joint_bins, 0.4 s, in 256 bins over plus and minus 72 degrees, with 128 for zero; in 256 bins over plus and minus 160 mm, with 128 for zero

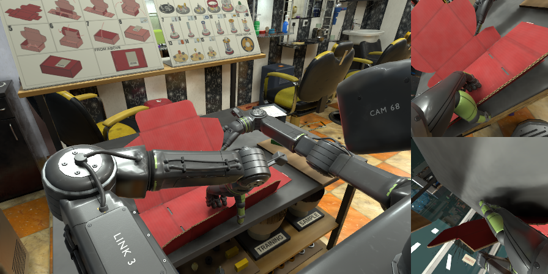R joints 74 20 -48 32 134 -86 93, 642 -85 993, -2 86 51, 3 51 -86, 29, tips 56 104 74, 27 142 100, 5 153 102, -17 145 97, -40 123 84. L joints 110 15 -100 119 73 -84 107, 387 -19 880, -9 -2 -100, -100 -2 9, 64, tips 15 -6 125, 20 -84 125, 4 -86 125, -13 -88 122, -27 -90 109. Torso joints 286. Base. Camera 11 252 1366, 77 -41 -49, -49 -87 -3

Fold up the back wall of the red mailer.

128 137 123 151 132 125 115 75 128 128 128 128 128 128 128 128 128 128 128 128 128 128 128 128 128 128 128 128 128 128 189 129 128 128 129 125 128 128 126 129 128 128 128 128 128 128 127 128 128 128
